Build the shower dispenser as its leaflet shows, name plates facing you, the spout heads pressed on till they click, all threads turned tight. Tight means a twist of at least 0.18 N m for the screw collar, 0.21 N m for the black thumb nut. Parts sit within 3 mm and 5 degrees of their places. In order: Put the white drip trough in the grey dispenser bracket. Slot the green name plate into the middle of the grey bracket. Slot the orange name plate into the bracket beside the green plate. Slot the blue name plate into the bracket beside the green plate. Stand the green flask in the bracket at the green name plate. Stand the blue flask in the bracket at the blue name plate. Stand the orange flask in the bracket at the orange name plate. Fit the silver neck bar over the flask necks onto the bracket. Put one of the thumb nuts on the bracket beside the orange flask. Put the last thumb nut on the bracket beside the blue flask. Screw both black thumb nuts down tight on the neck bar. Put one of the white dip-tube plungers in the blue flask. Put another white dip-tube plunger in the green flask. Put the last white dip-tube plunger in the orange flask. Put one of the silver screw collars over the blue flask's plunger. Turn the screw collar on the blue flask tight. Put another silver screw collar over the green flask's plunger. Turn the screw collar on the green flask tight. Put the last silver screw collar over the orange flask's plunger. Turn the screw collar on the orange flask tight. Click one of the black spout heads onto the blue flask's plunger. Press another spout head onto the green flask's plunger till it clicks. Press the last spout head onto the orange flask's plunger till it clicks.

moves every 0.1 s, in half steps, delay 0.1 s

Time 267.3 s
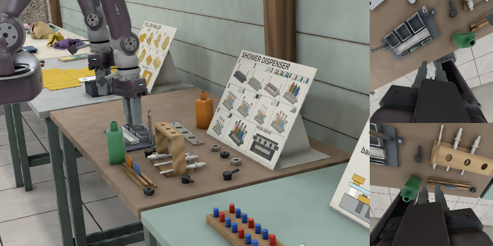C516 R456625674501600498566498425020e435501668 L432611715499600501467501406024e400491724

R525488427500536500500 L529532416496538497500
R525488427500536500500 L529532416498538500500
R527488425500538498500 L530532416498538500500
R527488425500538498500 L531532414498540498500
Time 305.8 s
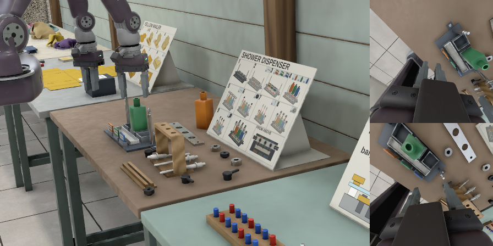C516 R453615717500600501595500469061e423502686 L413617761499600499589500455020e394493753

R503484446498538500500
R501486445500538500500
R501486447500538500500
R503486448498536502500
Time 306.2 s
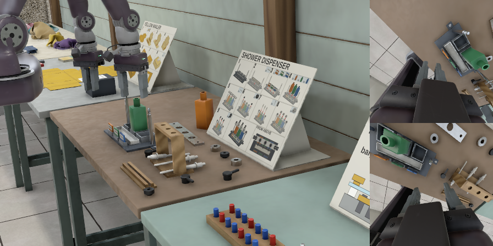C516 R454612706500600501582500443061e423498679 L413617761499600499589500455020e394493753

R503486446498536502500
R503486446500538500500
R503486446500538500500
R502486450498534500500
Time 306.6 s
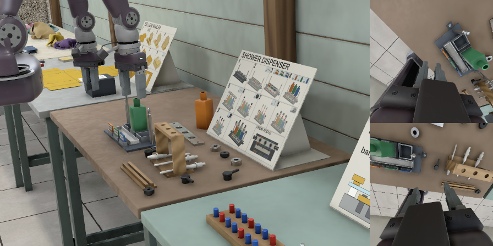C516 R455610694500600501564501423061e423494672 L413617761499600500589500455020e394493753

R501488456498530500500
R500490465500524500500
R500494478500516500500
R500496490
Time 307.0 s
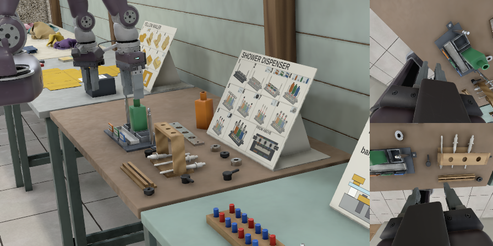C516 R456608687500600501549501413061e422492667 L413617761499600500589501455020e394493753

hold
hold
hold
hold
hold
